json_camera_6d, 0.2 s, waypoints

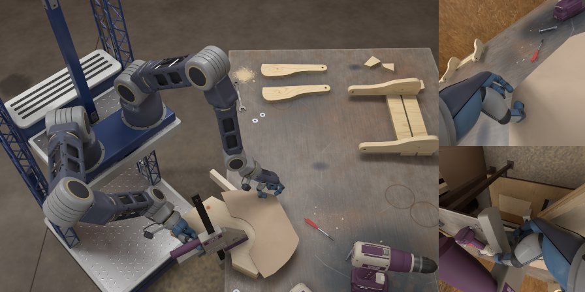R -55 321 1508, 73 45 -51, 25 52 82, 25, tips 14 10 104, 12 56 104, 5 38 53, -9 37 47. L 174 170 1669, 11 81 58, -97 21 -11, 15, tips 15 -20 91, 14 -58 92, 6 -38 53, -8 -36 47. Camera 1460, -4 -62 -79
{"right": {"position": [-0.055, 0.321, 1.508], "rotation": [-0.631, 0.728, -0.269, 0.249, 0.518, 0.818], "gripper": 0.025, "thumb": [0.014, 0.010, 0.104], "index": [0.012, 0.056, 0.104], "middle": [0.005, 0.038, 0.053], "ring": [-0.009, 0.037, 0.047]}, "left": {"position": [0.174, 0.170, 1.669], "rotation": [0.208, 0.547, -0.811, -0.972, 0.210, -0.107], "gripper": 0.015, "thumb": [0.015, -0.020, 0.091], "index": [0.014, -0.058, 0.092], "middle": [0.006, -0.038, 0.053], "ring": [-0.008, -0.036, 0.047]}}

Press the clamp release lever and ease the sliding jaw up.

{"right": {"position": [-0.053, 0.321, 1.513], "rotation": [-0.626, 0.732, -0.269, 0.243, 0.511, 0.824], "gripper": 0.012, "thumb": [0.014, 0.020, 0.103], "index": [0.013, 0.051, 0.103], "middle": [0.005, 0.038, 0.053], "ring": [-0.009, 0.037, 0.047]}, "left": {"position": [0.165, 0.180, 1.662], "rotation": [0.183, 0.553, -0.813, -0.978, 0.189, -0.092], "gripper": 0.000, "thumb": [0.015, -0.031, 0.086], "index": [0.017, -0.044, 0.085], "middle": [0.006, -0.038, 0.053], "ring": [-0.008, -0.036, 0.047]}}
